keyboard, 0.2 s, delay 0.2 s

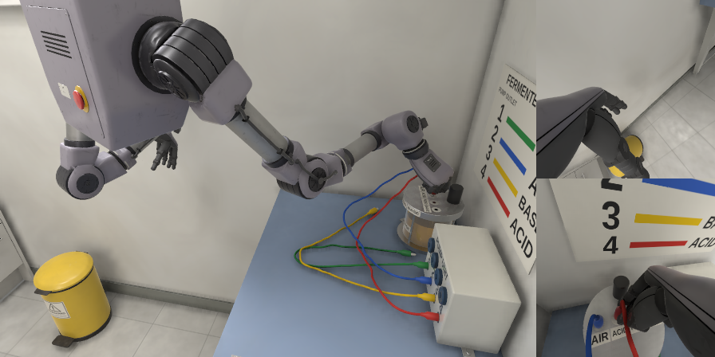R 451 536 845, 22 91 36, 65 14 -74, 0, tips 12 35 125, 21 58 128, 5 43 122, -12 43 56, -28 41 51. L -382 559 1069, -32 88 -35, -21 -42 -88, 96, tips 15 12 123, 26 -105 124, 5 -106 125, -16 -106 122, -40 -102 103. Base. Camera 713, -2 50 86, 100 4 0

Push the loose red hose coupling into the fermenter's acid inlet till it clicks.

R> a1 r10 k2 q8 j2 x1 thumb -1 -6 3 index 1 2 1 middle 0 2 1
